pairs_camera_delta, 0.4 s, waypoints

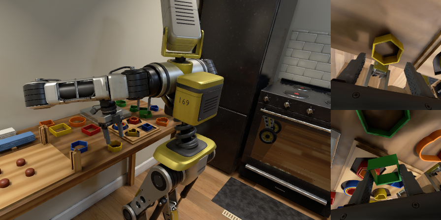R -128 -8 1278, -6 100 4, 99 5 14, 48. L -231 128 999, 13 96 26, 52 -29 80, 72. Base. Camera 588, 10 -91 -39

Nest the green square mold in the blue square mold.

R: position x=+22 y=+40 z=-66 rotation rx=+3.0 ry=-28.4 rz=-12.0 grip=-4 | L: position x=+0 y=+0 z=+0 rotation rx=-0.3 ry=+0.1 rz=-0.3 | base forward=+0 left=+0 turn_left=+0.0
